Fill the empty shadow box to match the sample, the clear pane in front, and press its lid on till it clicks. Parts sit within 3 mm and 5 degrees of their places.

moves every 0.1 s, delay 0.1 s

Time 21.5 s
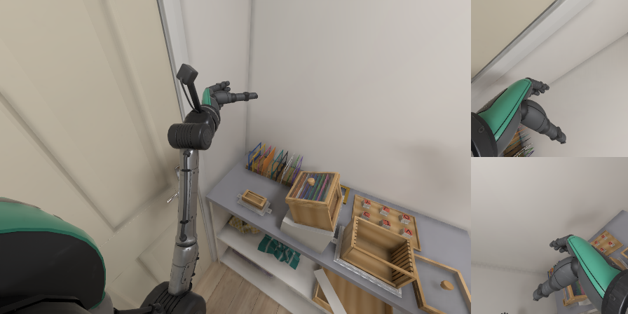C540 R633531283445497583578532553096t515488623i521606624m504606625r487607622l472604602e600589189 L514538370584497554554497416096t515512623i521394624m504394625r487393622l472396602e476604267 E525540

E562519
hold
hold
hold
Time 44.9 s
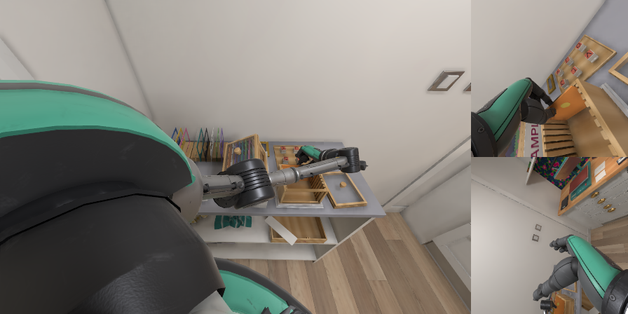C546 R644529236477497597592532523096t515488623i521606624m504606625r487607622l472604602e580587159 L568636367461591510504513401000t515461624i516443626m507456566r490459559l479461554e509580306 E545546

L499489499m500500505
L500481500t500503500m500500505
L498476503499502501500t500501500i500499500m499500505r500500502l500500502
L491477515496507502500i500501500m499500502
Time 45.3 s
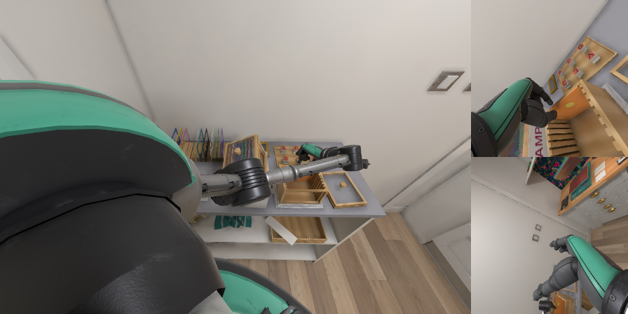C546 R644529236477497597592532523096t515488623i521606624m504606625r487607622l472604602e580587159 L568632367461592510504513401004t515467624i515438625m507456571r490459561l479461555e507580307 E545546

L484481529492513503500m500500502r500500502l500500502
L477487541489518504500r500500502
L473491548488522504500r500500502l501500502
L468494548487523502500
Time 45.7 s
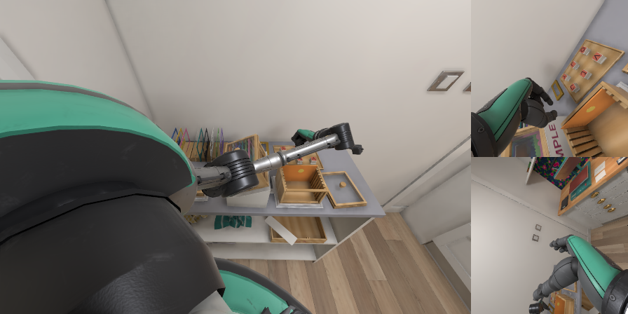C546 R644529236477497597592532523096t515488623i521606624m504606625r487607622l472604602e580587159 L562624378459591508485502401004t515467624i516439625m506456574r490459564l478461558e499580315 E545546

L464495545487524499500r500501501
L460497540488523494500r500501501l500500501
L458497536488522490500
L454499533489523489500
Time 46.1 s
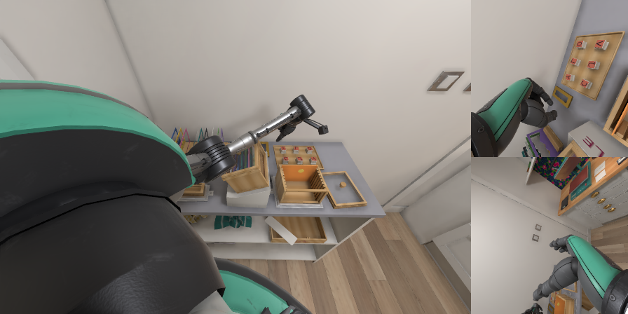C546 R644529236477497597592532523096t515488623i521606624m504606625r487607622l472604602e580587159 L546622397462592504452484414004t515467624i515439625m507456574r490459565l479461559e484579324 E545546

L451500530491523488500
L447501526495523489500
L443502521499523490500
L440505514504523492500
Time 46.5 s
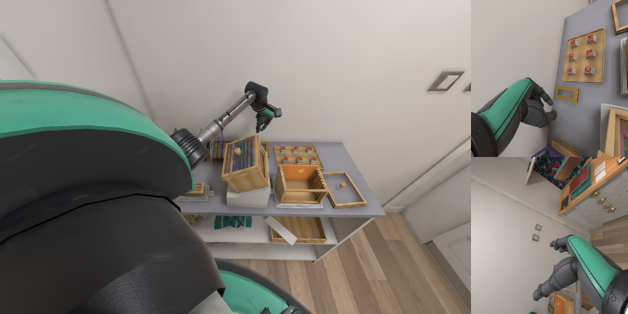C546 R644529236477497597592532523096t515488623i521606624m504606625r487607622l472604602e580587159 L526622410478598502423484438004t515467624i515439625m507456574r490460566l479461560e467578329 E545546

L439506508508522493500
L438507503512521495500
L438508500515521496500
L440508498516520496500
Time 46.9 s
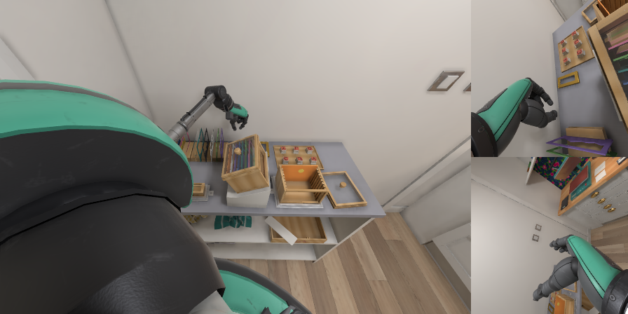C546 R644529236477497597592532523096t515488623i521606624m504606625r487607622l472604602e580587159 L501624415492598518406498466004t515467624i515439625m507456574r490460566l479461560e446579325 E545546

L443509498516519496500
L452512499513516497500
L464516500509512498500
L480517500505507499500
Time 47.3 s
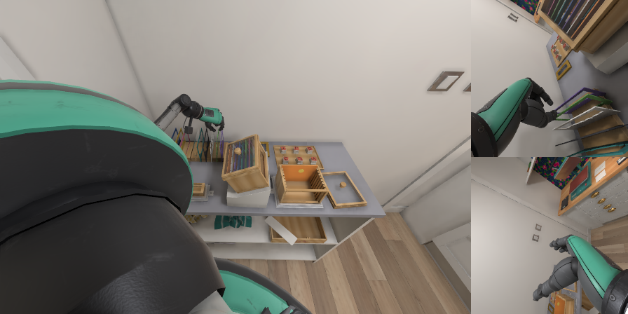C546 R644529236477497597592532523096t515488623i521606624m504606625r487607622l472604602e580587159 L477627415506591541401509494004t515467624i516439625m507456574r490460566l479461560e432581317 E545546

L493515500
L499510500
L500505500
hold
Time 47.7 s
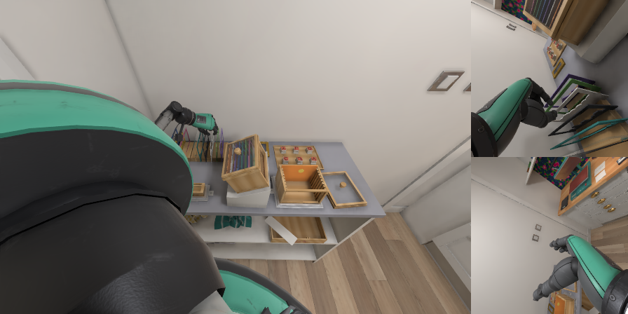C546 R644529236477497597592532523096t515488623i521606624m504606625r487607622l472604602e580587159 L472633415510589545401510501004t515467624i516439625m507456574r490460566l479461560e432582316 E545546

hold
hold
L499504501
L499509502500499500500
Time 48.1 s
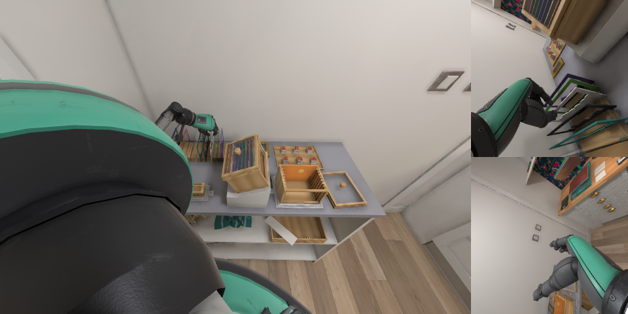C546 R644529236477497597592532523096t515488623i521606624m504606625r487607622l472604602e580587159 L472634415509589545401510501004t515467624i516439625m507456574r490460566l479461560e433582316 E545546

L499510501
L499508500
L499507500
L498506500
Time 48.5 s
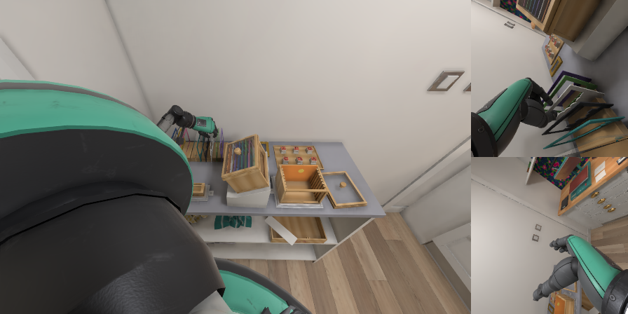C546 R644529236477497597592532523096t515488623i521606624m504606625r487607622l472604602e580587159 L471638416509589545401510500004t515467624i516439625m507456574r490460566l479461560e434583316 E545546

L499503500
hold
hold
Lt500497500i500502500
Lt500495500i501504500
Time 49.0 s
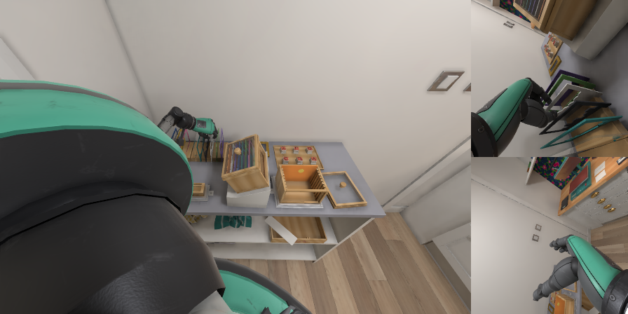C546 R644529236477497597592532523096t515488623i521606624m504606625r487607622l472604602e580587159 L471639416509589545401510500004t515467624i516439625m507456574r490460566l479461560e435583316 E545546

Lt500495500
Lt500495500i501504500
Lt500495500i500504500
Lt500495500i500504500
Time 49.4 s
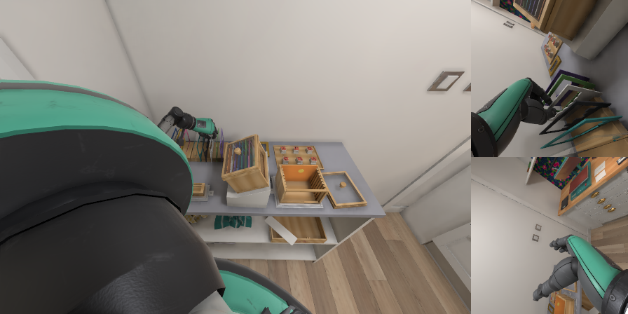C546 R644529236477497597592532523096t515488623i521606624m504606625r487607622l472604602e580587159 L471639416509589545401510500000t515461625i517444625m507456574r490460566l479461560e435583316 E545546

L500498500t500499500
L500491500t501495498i501504498m500500499r500500499l500500499
L500483500t501494497i501506497m500500497r500500497l501500497
L500476500t500492497i501506498
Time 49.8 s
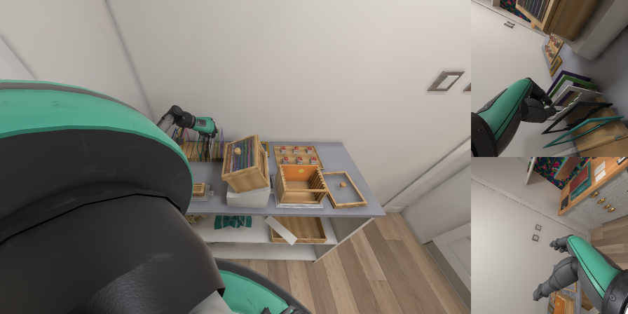C546 R644529236477497597592532523096t515488623i521606624m504606625r487607622l472604602e580587159 L471637416509589545401510500000t515459625i516446625m507456573r490460565l478461559e434583316 E545546

L500471499t500493498m500500497r500500497l501500497
L500462500m500500497r500500497
L502455499m500500497l500499498
L510454499501496499500
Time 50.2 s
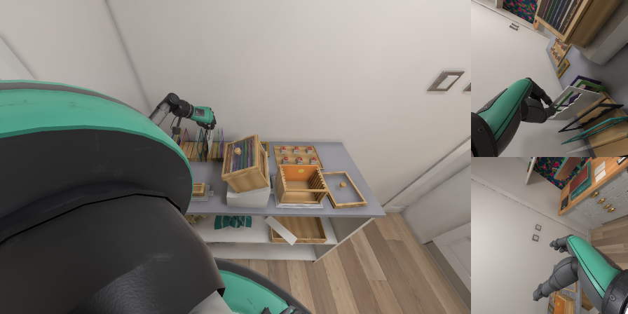C546 R644529236477497597592532523096t515488623i521606624m504606625r487607622l472604602e580587159 L471622416509589545401510500000t515458624i516446626m507456569r490460561l479461556e430580316 E545546

L521459498501491499500m500500498r500499498l500499499
L538475497501483499500
L554492495501476498500
L562499493502474498500
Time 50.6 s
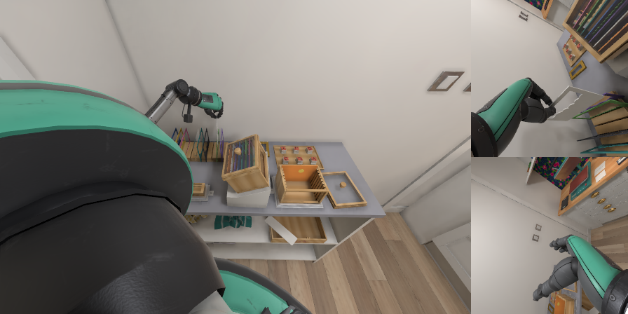C546 R644529236477497597592532523096t515488623i521606624m504606625r487607622l472604602e580587159 L483608415500588547402511481000t515458624i516446626m507456567r490459559l479459554e427579315 E545546

L563499493503474498500e534522500
L563499491503475498500e548527500
L562499488502476498500
L561498484501477498500
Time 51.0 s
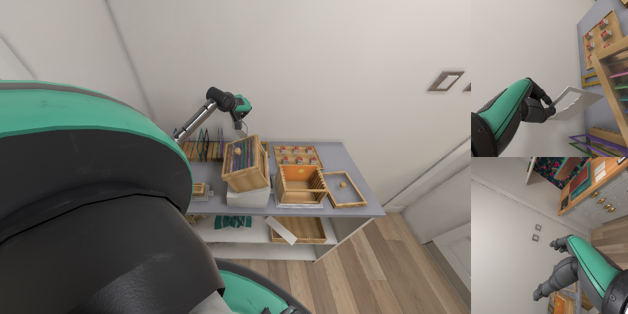C546 R644529236477497597592532523096t515488623i521606624m504606625r487607622l472604602e580587159 L509608412484587547417514446000t515458624i516446626m507456567r490459559l479459554e440587315 E545546

L560498481501478499500
L559499478500480499500
L559499477499482499500
L558499476499482500500
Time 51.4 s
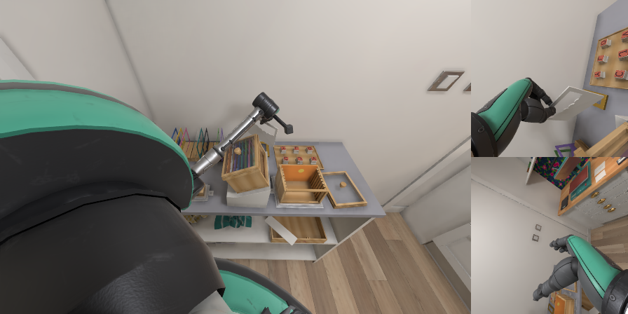C546 R644529236477497597592532523096t515488623i521606624m504606625r487607622l472604602e580587159 L534608403473588540438516423000t515458624i516446626m507456567r490459559l479459554e466593314 E545546

L557499474499482500500e557486498
L554499468499481499500e547478505
L547499462499479499500e541474507
L534499457499477500500e540478497
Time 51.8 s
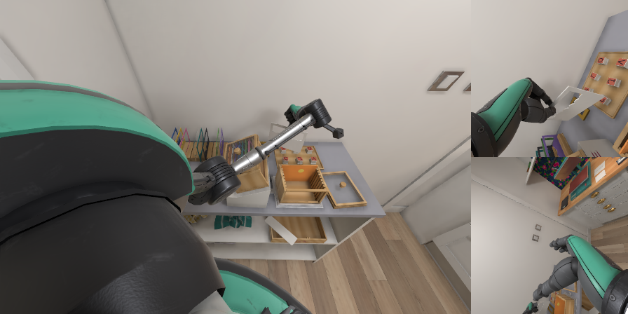C546 R644529236477497597592532523096t515488623i521606624m504606625r487607622l472604602e580587159 L557607390463588529463515408000t515458624i516446626m507456567r490459559l479459554e490587314 E545546

L523499453499477500500e538486486
L516499455499480500500
L511500462499484500500e523491487
L507504475499489500500e513491495
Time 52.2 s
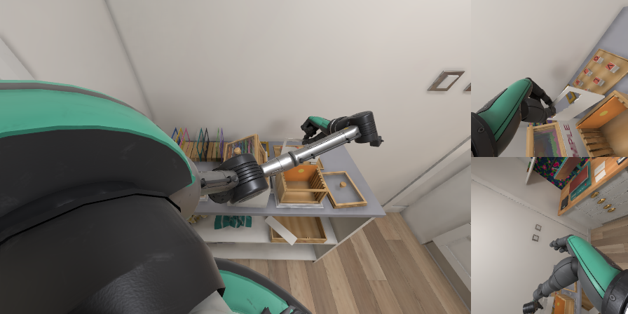C546 R644529236477497597592532523096t515488623i521606624m504606625r487607622l472604602e580587159 L567607370456588516494515401000t515458624i516446626m507456567r490459559l479459554e505580310 E545546

L503509487498494500500
L500508496
hold
L500500500500500500500
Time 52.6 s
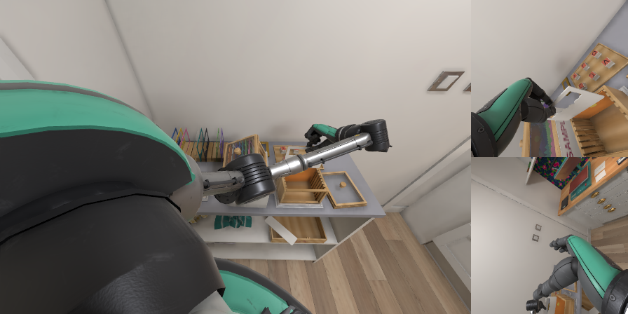C546 R644529236477497597592532523096t515488623i521606624m504606625r487607622l472604602e580587159 L568610365455589511502513401000t515458624i516446626m507456567r490459559l479459554e509578308 E545546

hold
Lt501494498r500499500l501501500
hold
hold
hold
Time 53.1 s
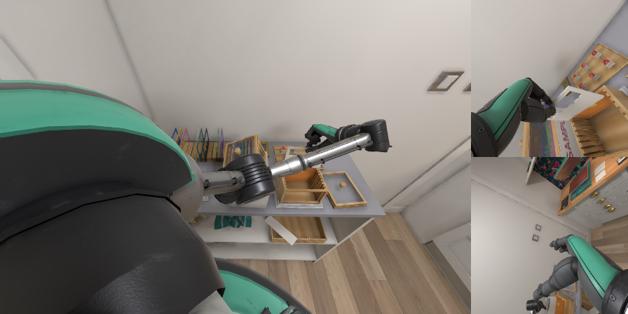C546 R644529236477497597592532523096t515488623i521606624m504606625r487607622l472604602e580587159 L568609365455589511502514401000t515458624i516446626m507456567r490458559l479460554e509578308 E545546

Ll501501500
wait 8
L500504498500499500500
L501507498501497500500e501498501
L501508498e501497503
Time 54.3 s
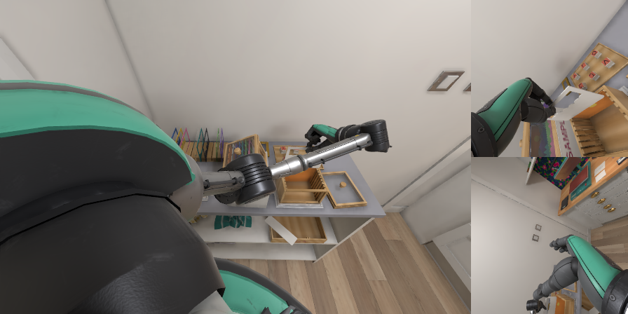C546 R644529236477497597592532523096t515488623i521606624m504606625r487607622l472604602e580587159 L568610365455589511502514401000t515458624i516446626m507456567r490458559l480461554e509578307 E545546

L500507499501499500500e500499502
L500506500e500499500
L499506500
L500505500
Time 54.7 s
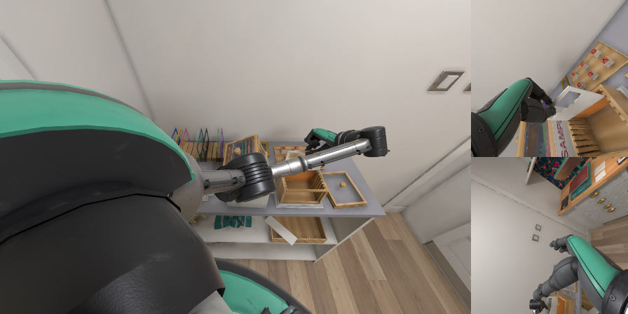C546 R644529236477497597592532523096t515488623i521606624m504606625r487607622l472604602e580587159 L568614364454588511504515401000t515458624i516446626m507456567r490458559l480461554e509578308 E545546

L500505500
L500504500
hold
hold
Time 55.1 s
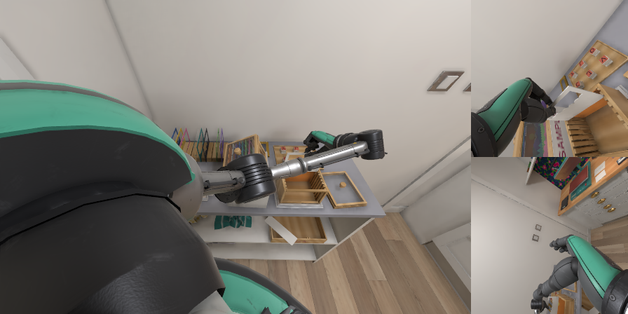C546 R644529236477497597592532523096t515488623i521606624m504606625r487607622l472604602e580587159 L568616364455588511504515401000t515458624i516446626m507456567r490458559l480461554e509578308 E545546

hold
hold
hold
L500507500
L500515500e500500501
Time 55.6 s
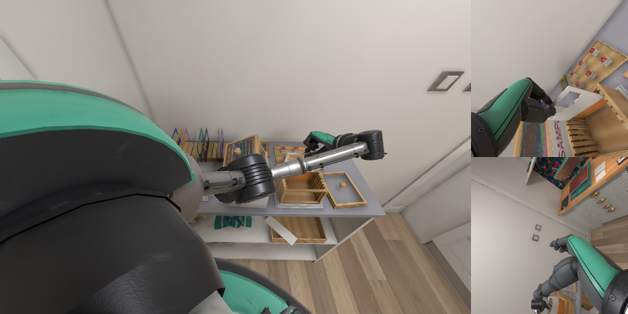C546 R644529236477497597592532523096t515488623i521606624m504606625r487607622l472604602e580587159 L568616364455588511504515401000t515458624i516446626m507456567r490458559l480461554e510578308 E545546

L500522499e500500502
L499527500e501501499
L499529500e503499498
L500527499e504497499
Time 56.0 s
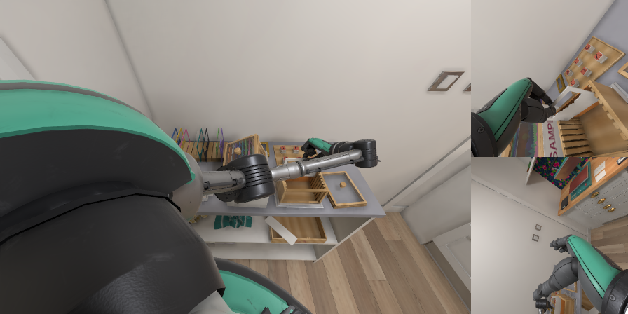C546 R644529236477497597592532523096t515488623i521606624m504606625r487607622l472604602e580587159 L568625364454588511504515401000t515458624i516446626m507456567r490458559l480461554e510578307 E545546

L500520499e504497499
L499515499e503499500
L500511500e503497500
L499509500e503498501
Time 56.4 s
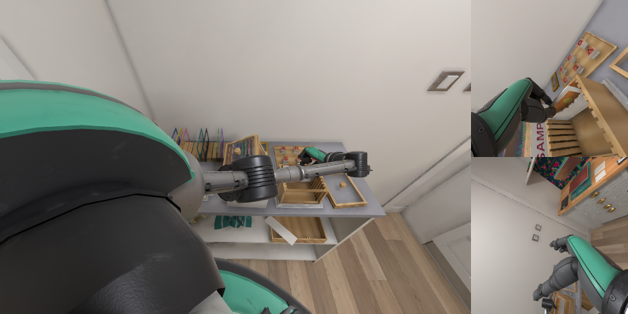C546 R644529236477497597592532523096t515488623i521606624m504606625r487607622l472604602e580587159 L568635364454588512504515401000t515458624i516445626m507456567r490458559l480461554e511577307 E545546

L500505500e502498500
Le501501499
Li501503499l500501500
hold
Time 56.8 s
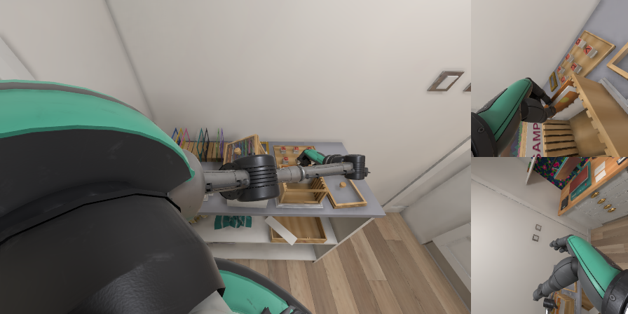C546 R644529236477497597592532523096t515488623i521606624m504606625r487607622l472604602e580587159 L568637364455588512504516401000t515458624i516446626m507456567r490458559l480461554e512576307 E545546

Lt501496499
Lt500499500i500501500l500499500
L500501499t500501500i499500500
L500501498t500502500i500499500e500498503
